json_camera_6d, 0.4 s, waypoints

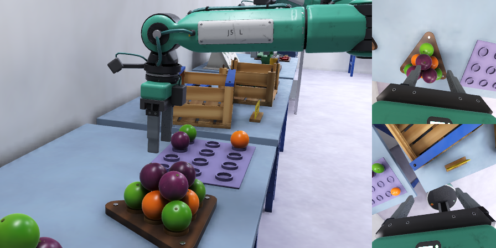R 251 -240 1475, -4 96 27, 49 -21 84, 110. L -51 33 860, -5 96 26, 26 -24 93, 68. Camera 415, 4 -96 -27
{"right": {"position": [0.251, -0.240, 1.475], "rotation": [-0.870, -0.165, 0.464, 0.491, -0.213, 0.845], "gripper": 0.110}, "left": {"position": [-0.051, 0.033, 0.860], "rotation": [-0.964, -0.116, 0.240, 0.261, -0.243, 0.934], "gripper": 0.068}}

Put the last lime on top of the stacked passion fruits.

{"right": {"position": [0.251, -0.241, 1.475], "rotation": [-0.870, -0.166, 0.464, 0.491, -0.212, 0.845], "gripper": 0.110}, "left": {"position": [-0.029, 0.001, 1.022], "rotation": [-0.964, -0.114, 0.239, 0.261, -0.248, 0.933], "gripper": 0.068}}
